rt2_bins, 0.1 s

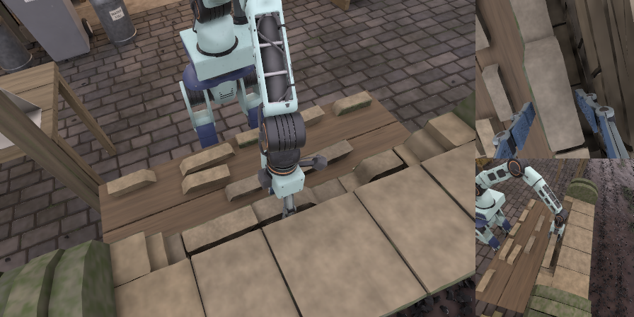R 630 -43 249, 0 0 -100, 100 -1 0, 72. Base. Camera 918 -203 919, -57 13 -81, 36 93 -10

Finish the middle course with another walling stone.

0 124 130 138 128 128 128 123 128 128 128
